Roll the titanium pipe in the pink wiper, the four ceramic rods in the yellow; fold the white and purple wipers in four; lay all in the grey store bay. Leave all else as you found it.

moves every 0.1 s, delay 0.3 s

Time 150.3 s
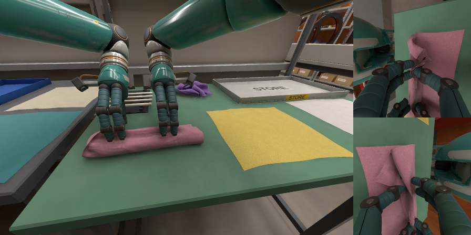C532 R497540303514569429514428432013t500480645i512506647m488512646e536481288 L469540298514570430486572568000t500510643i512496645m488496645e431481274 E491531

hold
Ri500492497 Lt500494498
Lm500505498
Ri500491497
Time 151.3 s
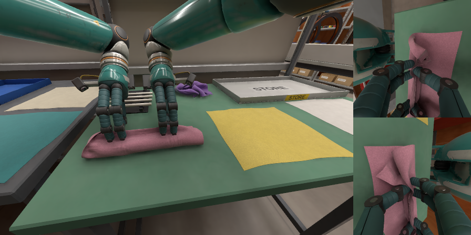C532 R497539303514570430514428432000t500489643i512503646m488505644e535481288 L469540298514571431486571569000t500510643i512496646m488497645e431481274 E491531

R501506496512500502500e528487508 L500502496511500502500
R502507496512500503500t500504499m500498500e526490505 L500504496512500503500
R502508495513500503500t500499501i500495499m500501501 L500505496512499503500
R502509494513501503500 L500506496511499503500
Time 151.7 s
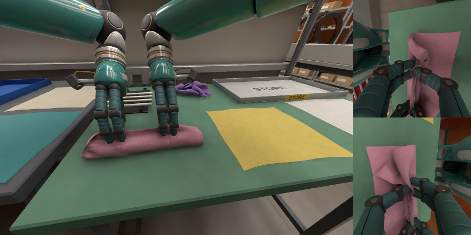C532 R497539302512580441516440422000t500489643i512503646m488504644e548476293 L470540297512580442484560579000t500510644i512496646m488497645e422477272 E491531

R502510494512501503500 L500507495511500503500
R502511495512500502500t500502499i500495500 L500508495512500503500i500506498
R502512494512500502500t500503499i500495500m500499500 L500510495511500502500
R502513494511500503500t500504498i500495500 L500511494510500502500
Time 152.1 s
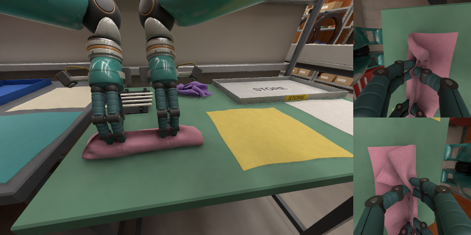C532 R497539301509589456518455412000t500488644i512502644m488505645e557470295 L470540297509590456482544588000t500510644i512497645m488497645e415473270 E491531

R502514493510500503500t500505498i500495500m500498499 L500512493510500503500
R502515492508500502500t500507498i500495500 L500512493508500502500e493496497
R502515492505500501500i500495500m500498500 L500513492505500501500t500492497e494498498
R502515492503500500500t500509497e504501501 L500513493503500501500
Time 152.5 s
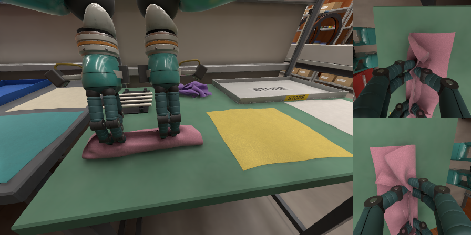C532 R497539300505596472519472406000t500487644i512500643m488504644e564466296 L470540296506596472481528594000t500511644i512498644m488498644e410469268 E491531

R502515493502500500500t500509497e503502501 L500513494501500501500
Re502505500 L499514495500500501500i500503500
hold
hold
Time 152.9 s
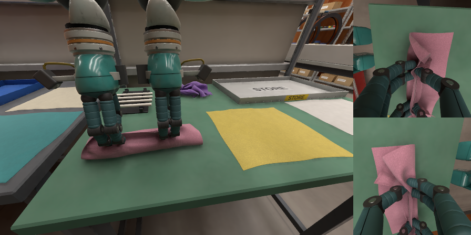C532 R497539299504598483519483403000t500485644i512498643m488502643e567463296 L471540294504598483480517596000t500512644i512499643m488500643e407465267 E491531

hold
R502514495 L499512496
R502512496 L499510496
R502509496 L499508497
R502506497 L499505498
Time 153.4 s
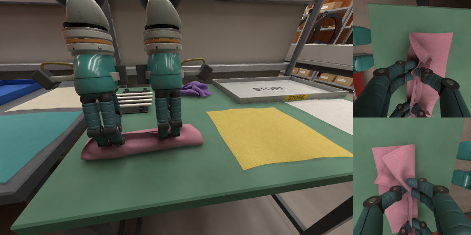C532 R497539299503599484519484403000t500485644i512498643m488502643e567462296 L471540294503599484480516597000t500512644i512499643m488500643e407465267 E491531

R502503498 L499502499
R501500499 L499500499
R501499500 L499498500
R501499500i500494498 L499498500
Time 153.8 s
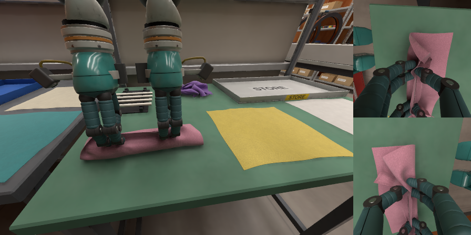C532 R498539298503599483519483403000t500485644i512498644m488502644e567462295 L471539293503599483480517597000t500512644i512499644m488499644e407465267 E491531

Rt500508497m500498499
L499502500i500505498
hold
hold
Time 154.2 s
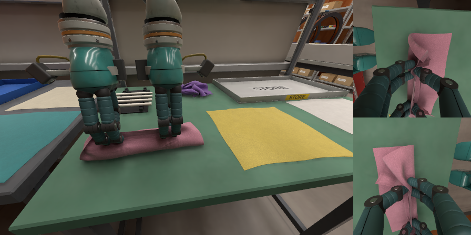C532 R498537298504598483519483403000t500487644i512499645m488503644e567461295 L471537293503599483480517596000t500511644i512498645m488498644e407464267 E491531

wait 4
Rt500503499i500502500m500504501 Lt500499499i500497500m500497501
Rt500492500i500517501m500516502 Lt500510501i500484502m500484502
Rt500485501i500522501m500524502 Lt500518502i500476502m500475502
Rt500484501i500524501m500521501 Li500478501m500478501
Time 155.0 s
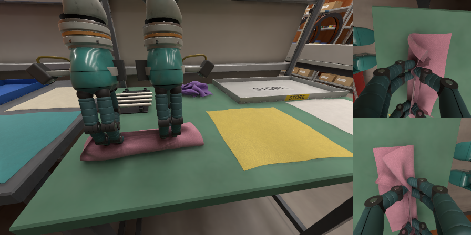C532 R498538298503598483519483403000t500487645i512499645m488502644e567462295 L470538293503599483480517596000t500511644i512498645m488498644e407464266 E491531

Rt500490501i500517501m500513501
Li500494500
hold
Rm500501500
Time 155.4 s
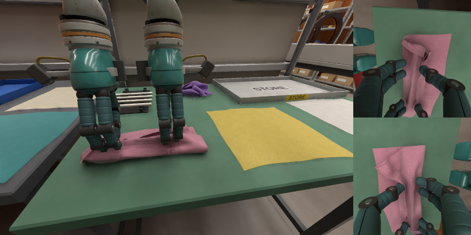C532 R498538298504598483519483403028t500475645i512518646m488522646e567462295 L470538293503598483480517596030t500525646i512478647m488478647e407464266 E491531

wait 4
L500502500
hold
hold
hold
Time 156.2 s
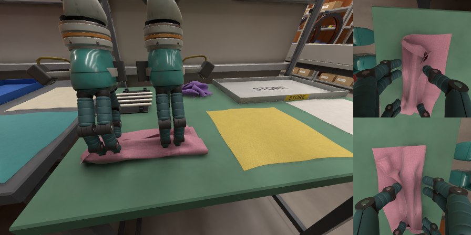C532 R498538298504598483519482403040t500471646i512527647m488528647e567462295 L470538293503598483480517596039t500529646i512472647m488472646e407464266 E491531

R500499500501500500500 L500499499501500500500
R501497500503500501500 L500497499503500500500
R501494500504500501500 L499494500505500501500
R501493500505500501500 L499493500505500501500
R501492500506500501500 L498492500506500501500
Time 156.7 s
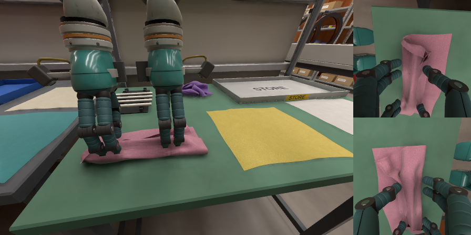C532 R498538298504599483519483403040t500471646i512527647m488528647e567462295 L470538293503599483480517596039t500529646i512472647m488472646e407464266 E491531

R502493500506500501500 L498492500506500501500
R502494501505500501500 L499494500504500501500
R501496501503500501500 L499497500503500501500
R500498500 L499499500
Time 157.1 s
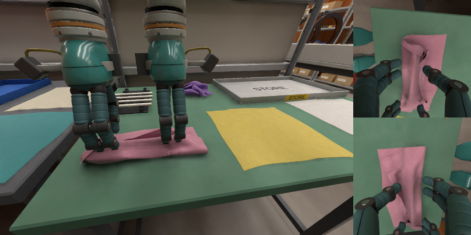C532 R498535298502600491519491402040t500471646i512527647m488528647e569458295 L470535293502600491480509598039t500529646i512472647m488472646e405461265 E491531

hold
L500500500
hold
hold
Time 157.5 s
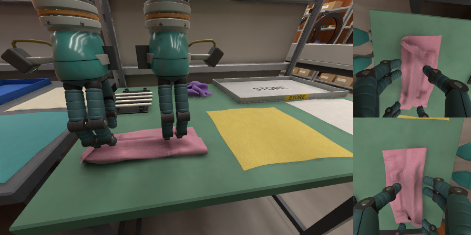C532 R499533298500600496519496402040t500471646i512527647m488528647e571456294 L469533293500600497480503598039t500529646i512472647m488472646e404459264 E491531

hold
R500502499501500500500t500492500i500508500m500508500 L501502499t500508499i500492500m500492500
R500504498t500490500i500511500m500510500 L502503498t500511499i500490500m500490500
R501505497501500500500m500509500 L504504497501500500500i500491500m500491500
R501506496501500500500 L504505497502500501500t500505500
R501507497502500500500i500502500e499499500 L504506497502500501500
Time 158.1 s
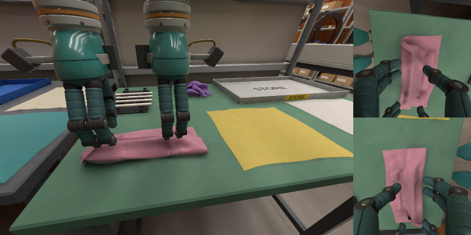C532 R499533298500600497519497402042t500470646i512529647m488529647e571456294 L469533293501600497480503598042t500530646i512471647m488471646e404459265 E491531

R500507498 L503506497
R499506499 L502507498501500500500
R500508499 L500508500
R500508500 L500508500
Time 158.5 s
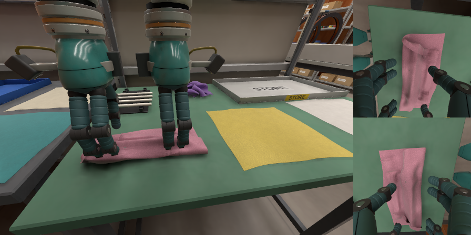C532 R499536297501600499519499402059t500461646i512538647m488537647e571457295 L471535292500600499480501598059t500539645i512463647m488463646e405460265 E491531

R500507500 L500507500
R500507500 L500507500
R500507500 L500508500
R500507500 L500508500
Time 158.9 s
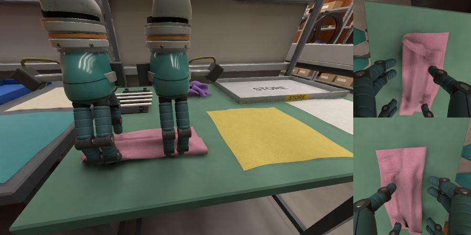C532 R499539297501600499519499402059t500461646i512538647m488538647e570458295 L472538292500600500480500598060t500539645i512463647m488463646e406462265 E491531

R500507500 L500507500
R500506500 L500505500
R500504500 L500504500
hold
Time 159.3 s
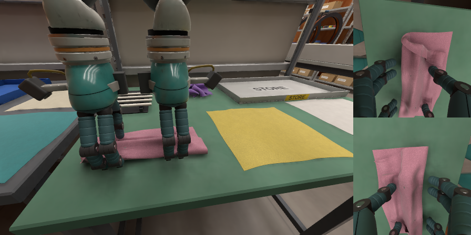C532 R499542297501600499519499402059t500461646i512538647m488538647e570460295 L472542292500600500480500598060t500539645i512463647m488463646e406464266 E491531

hold
hold
hold
hold
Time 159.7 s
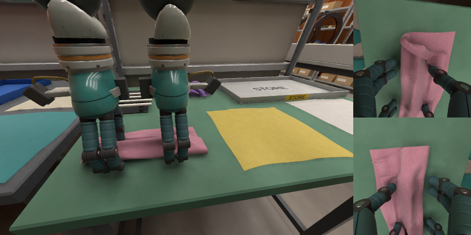C532 R499543297500600499519499402059t500461646i512538647m488538647e570461295 L472543292500600500480500598060t500539645i512463647m488463646e406465266 E491531

R500499501 L500499500
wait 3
R500500499 L500500499
R501500497 L500500498
R501500496 L500500496
R501500495 L501500495
R501500494 L501500495
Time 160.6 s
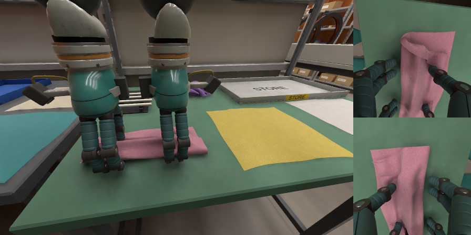C532 R499543297500600499519499402059t500461646i512538647m488538647e570461295 L472543291500600500480500598060t500539645i512463647m488463646e406465266 E491531

R501500494 L501500495
R501500495 L500500494
R501500495 L500500494
R500500494 L501500494
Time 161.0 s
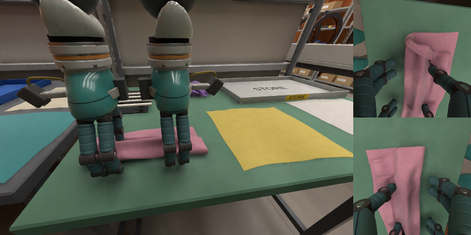C532 R500543295500600499519499402060t500461646i512538647m488538647e570461295 L472543290500600500480500598060t500539645i512463647m488463646e406465266 E491531

R500500494 L501500495
R501500495 L501500495
R501500495 L501500495
R501500495 L501500495
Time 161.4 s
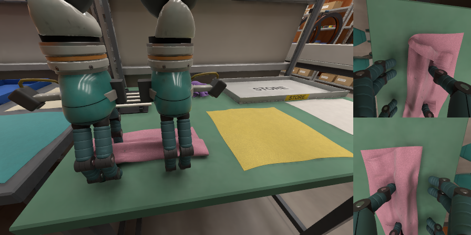C532 R500543292500600499519499402060t500461646i512538647m488538647e571461295 L472543287500600500480500598060t500539645i512463647m488463646e405465265 E491531

R501500494 L500500495
R501500494 L500500494
R501500495 L501501494
R501500495 L501501495
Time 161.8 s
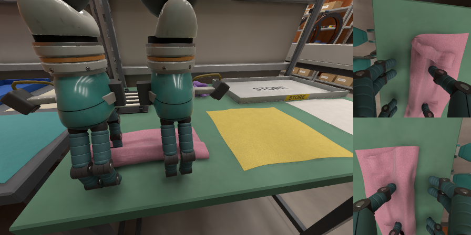C532 R500543290500600499519499402060t500461646i512538647m488538647e571461295 L473543285500600500480500598060t500540645i512463647m488463646e405465265 E491531

R501500494 L501500495
R500500494e499496500 L501500494
R500500495 L501500494
R501500495 L501500494
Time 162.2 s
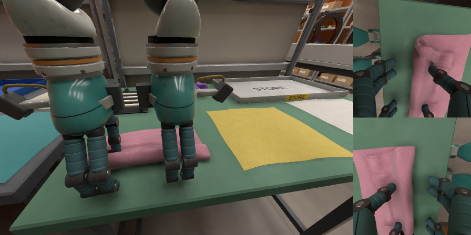C532 R501543287500600499519499402060t500461646i512538647m488538647e571461295 L473543282500600500480500598060t500540645i512463647m488463646e405465265 E491531

R501500494 L501500495
R501500495 L501500496
R500500497 L500500497
hold
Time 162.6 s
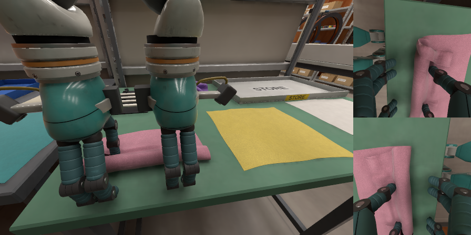C532 R501543285501600499519499402060t500461646i512538647m488538647e571460295 L473543280500600500480500598060t500540645i512463647m488463646e404465265 E491531

L500500500
hold
hold
R500499499t500505500i500495500m500495500 L500499499t500495500i500505500m500505500
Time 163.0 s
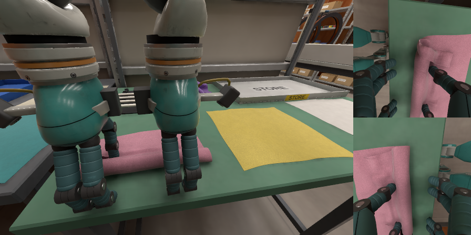C532 R501543284501600499519499402060t500461646i512538647m488538647e571460295 L474543279500600500480500598060t500540645i512463647m488463646e404465265 E491531

R500498498 L501498498
R500498498t500505500i500495500m500495500 L501498498t500495500i500505500m500505500
R500498499t500505500i500495500m500495500 L500498499t500495500i500505500m500505500
R500498499t500506499i500495499m500496499 L500497499t500497500i500502500m500502500
R500497499t500503500i500497500m500498500 L500497499t500490498i500508499m500507499
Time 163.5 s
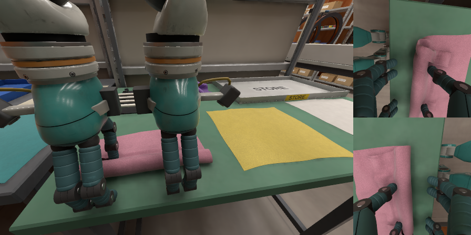C532 R501543283501600499519499402054t500464646i512535647m488535647e571460295 L474543278500600500480500598054t500537645i512465647m488465646e404465265 E491531

Rt500507498i500495499m500495499 L500498499t500497500i500503500m500502500
R501498499t500499500i500500501m500500501 L500498499t500491498i500507499m500507499
R501498497t500499500i500501500 L500498498t500503501i500498501m500498501
R500497496m500502500 L500498497
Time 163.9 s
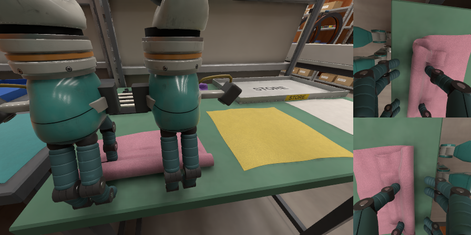C532 R501542283500600499519499402044t500469645i512530646m488530646e571459295 L474542278500600500480500598045t500531645i512470647m488470646e404464265 E491531

R500498496 L501498496i500496500
R500498496 L501498496
R501498496 L501498495
R501498496 L500498495
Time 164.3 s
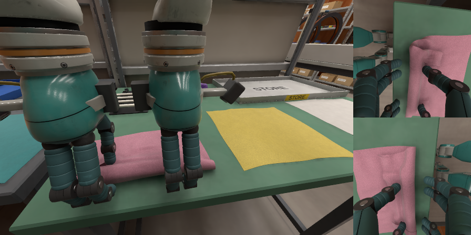C532 R501541282500600499519499402043t500470645i512530647m488530647e571458295 L474541277500600500480500598040t500529645i512472647m488472647e404464264 E491531

R501498495 L500498495
R500498495 L501498496
R500498496 L501498496
R501499495 L501499495
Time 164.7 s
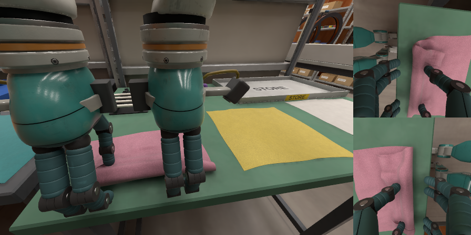C532 R502540280501600499519499402044t500469645i512530647m488530646e571458295 L474540275500600500480500598044t500531646i512470646m488470647e404463264 E491531

R501499495 L500499495
R500499496 L500499495
R500499497
hold
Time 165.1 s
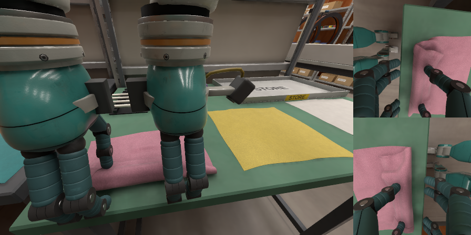C532 R502539278501600499519499402044t500469645i512530647m488530646e571457295 L475539273500600500480500598044t500531646i512470646m488470647e404463264 E491531

hold
hold
R500502502 L500501502
R500503504 L500503503
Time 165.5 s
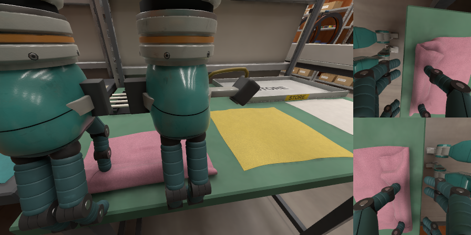C532 R502539277501600499519499402044t500469645i512530647m488530646e571457295 L475539272500600500480500598044t500531646i512470646m488470647e404463264 E491531

R499503504 L500504504
R499504504 L499504504
R500504503 L499504503
R500505503 L500505503
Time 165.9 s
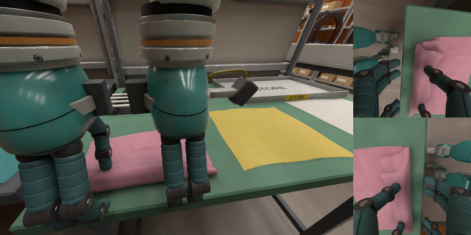C532 R502539277501600499519499402044t500469645i512530647m488530646e571458295 L475539272500600500480500598044t500531646i512470646m488470647e404463264 E491531

R500505503 L500505503
R500505502 L500505502
R500505502t500500501 L500504502
R499505501 L500505502
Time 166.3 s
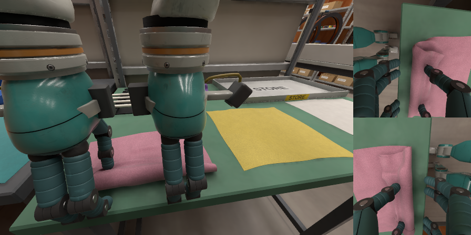C532 R502541279501600499519499402044t500469645i512530647m488530646e571459295 L474541274500600500480500598044t500531646i512470646m488470647e404464264 E491531

R499505501 L500505501e502499501
R500505501 L500505500
R500503500501500501500t500500499
R500501500
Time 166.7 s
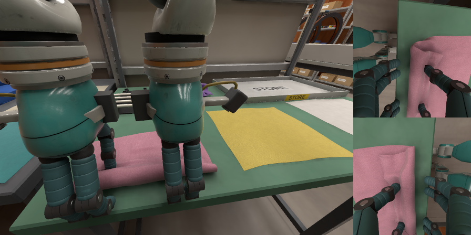C532 R502543280501600499519499402044t500469646i512530647m488530646e571460295 L474543275500600500480500598044t500531646i512470646m488470647e404466265 E491531

R500500500500500500500
hold
hold
hold
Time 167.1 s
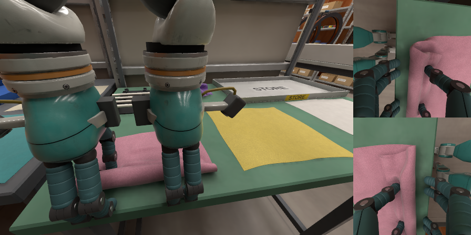C532 R502545280500600500519500402044t500469645i512530647m488530646e571461295 L474544275500600500480500598044t500531646i512470646m488470647e404465265 E491531

Rt500504500i500496500m500496500 Lt500496500i500504500m500505500
R500500501i500495500 L499500501t500495500m500506500
R500500502t500504500i500495500m500495500 L499500502t500495500i500504500
R500500502t500504500i500495500m500496500 L500501502t500495500i500504500m500506500
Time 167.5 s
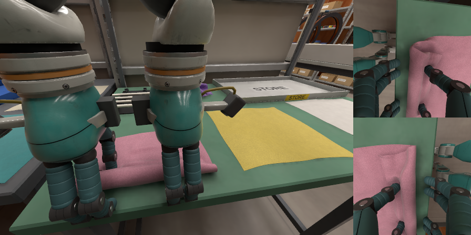C532 R502544280500600500519500402044t500469645i512530647m488530646e571461295 L474544275500600500480500598044t500531646i512470646m488470647e404465265 E491531

R500500502t500504500i500495500m500496500 L500501502t500495500i500504500m500506500
R500500502t500504500i500495500m500496500 L500500502t500495500i500504500m500506500
R499500502t500504500i500495500m500496500 L499500502t500495500i500504501m500506500
R499500502t500504500i500495500m500496500 L499500502t500495500i500504501m500506500
